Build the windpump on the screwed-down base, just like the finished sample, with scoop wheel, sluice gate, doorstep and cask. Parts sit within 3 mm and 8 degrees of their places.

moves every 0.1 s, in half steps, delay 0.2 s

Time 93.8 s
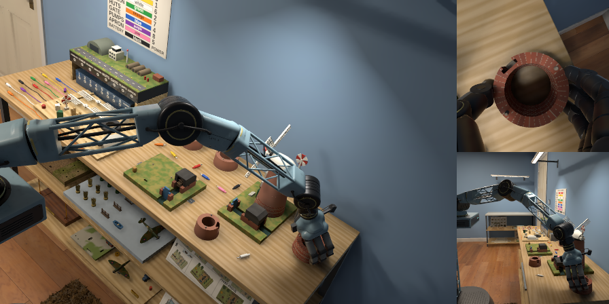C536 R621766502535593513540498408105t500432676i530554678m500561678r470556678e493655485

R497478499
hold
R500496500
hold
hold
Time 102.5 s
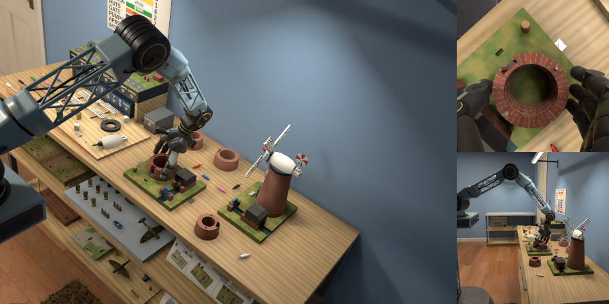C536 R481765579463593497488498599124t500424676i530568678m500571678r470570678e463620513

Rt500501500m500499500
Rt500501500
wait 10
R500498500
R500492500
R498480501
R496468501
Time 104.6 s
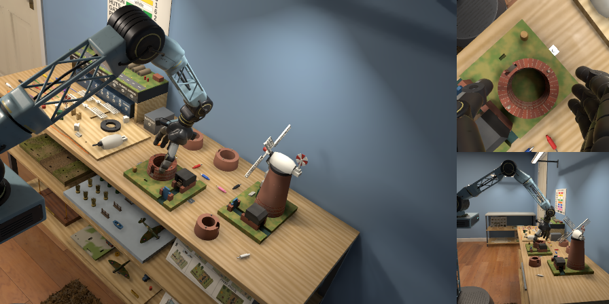C536 R479755580464593498488498599127t500424676i530574678m500574678r470574678e459614512

Re490484495
hold
hold
hold
Rt500499500i500503499m500501500r500503499
Rt500495501i500516497m500505501r500512497
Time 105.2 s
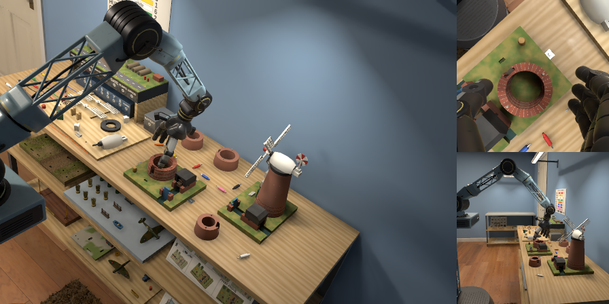C536 R478751581463593498488498599127t500424676i530574678m500574678r470574678e457611511

Rt500492502i500529492m500511501r500531491
Rt500487501i500540485m500513500r500542484
Rt500492500i500536481m500510499r500534484
Rt500493499
Rt500495499i500510492r500509492
Rt500496499m500501500r500506495
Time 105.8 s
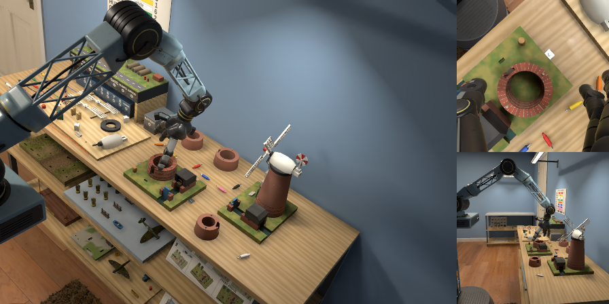C536 R478751581463593498488498599152t500412677i530615665m500588678r470615665e457611511

hold
R496502501t500504500m500496500
R491502503499504498500t500507500m500492500
R482502509499508498500t500510500m500490500
R471500514499510498500t500510500m500490500
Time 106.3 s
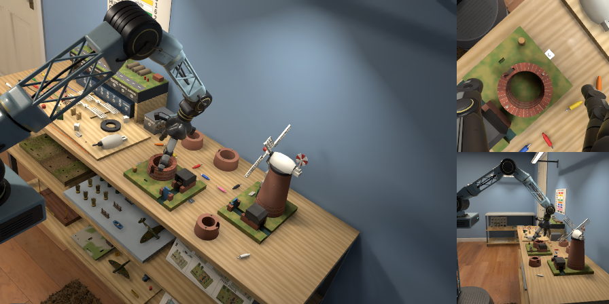C536 R478751581463593498488498599152t500408676i530625657m500590678r470625657e457611511

R461502522501514497500t500509500m500490500
R450502528501518497500t500508499m500489499
R440500529501522497500t500507499m500489499
R437500533501524496500t500506499m500489500
R437502533501524496500t500507499m500490500
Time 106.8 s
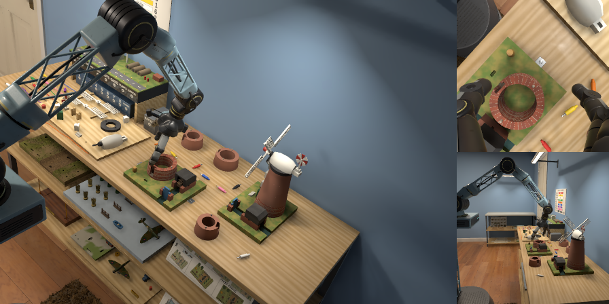C536 R470751586465594501498498600127t500422677i530625657m500573678r470625657e452608513

R435502533501524496500t500507500m500489501
R435502533501524496500t500508500m500488500
R435500533501524496500t500509500m500488500
R436500535501524496500t500509500m500488500
R435502533501524496500t500509500m500489500
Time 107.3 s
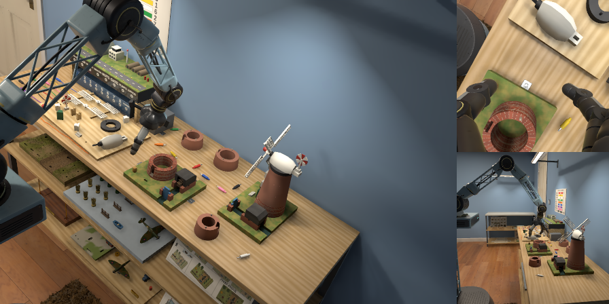C536 R453751595470595508520498598101t500432676i530625657m500556678r470625657e442603518

R435502533501524496500t500509500m500489500
R435500533501524496500t500510500m500488500
R436500535499524496500t500510500m500488500
R435502533499524496500t500510500m500488500
R434502536499524496500t500510500m500495500
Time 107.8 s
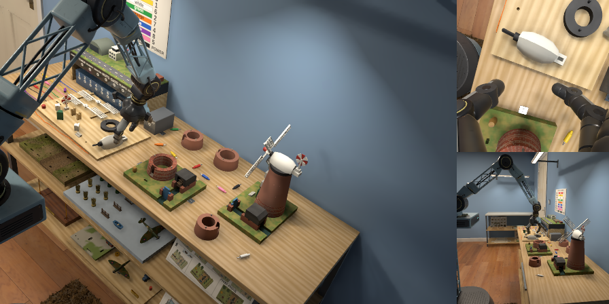C536 R437751603476596515541496591072t500444676i530625657m500539678r470625657e429598523

R435502533501524496500t500511500m500496500
R434502536498522494500t500512500m500498500
R436502535498524494500t500512500
R434502536499524496500t500512500
R435502533499524496500t500506498i500498502m500489497r500498502
